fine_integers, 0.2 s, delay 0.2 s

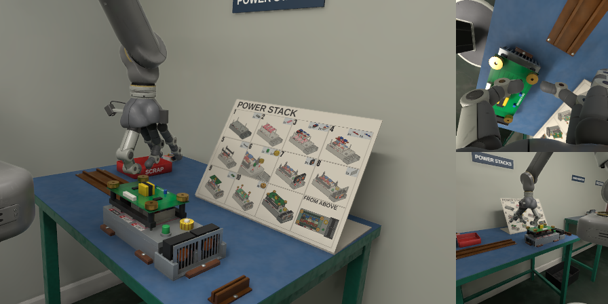R 505 45 127, 0 0 -100, 99 17 0, 29, tips 0 -27 158, 30 122 159, 0 25 160, -30 125 157. Base. Camera -129 -564 391, 84 49 -24, 52 -85 6
50487,4529,12713,-20213,-24045,-18,2895,0,-2718,15795,3034,12210,15935,0,2507,16017,-3034,12483,15661,0,0,0

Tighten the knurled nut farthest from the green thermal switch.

46550,4118,20966,-20196,-24045,7,7765,0,-5191,17531,3034,12480,15678,0,5049,17787,-3034,12493,15653,0,0,1
